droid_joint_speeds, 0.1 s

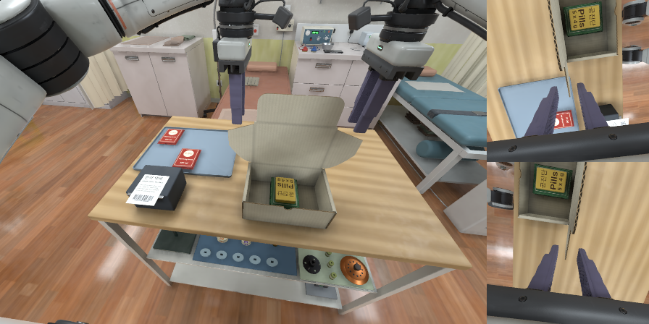R joints 104 21 -78 56 -88 111 -56, 573 -181 1045, 0 0 -100, 100 6 0, 34. L joints 111 14 -91 57 -76 104 -42, 556 105 1045, 1 0 -100, -100 -6 -1, 34. Torso joints 293. Base. Head 11 43. Camera 151 15 1267, 72 14 -68, 19 -98 0

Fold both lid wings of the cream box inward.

[-0.11, 0.05, -0.02, 0.14, -0.01, -0.10, 0.07, 0.73, -0.10, 0.03, -0.03, 0.07, -0.05, -0.10, 0.01, 0.73, 0.000, 0.000, 0.000, 0.00, 0.00, 0.00]
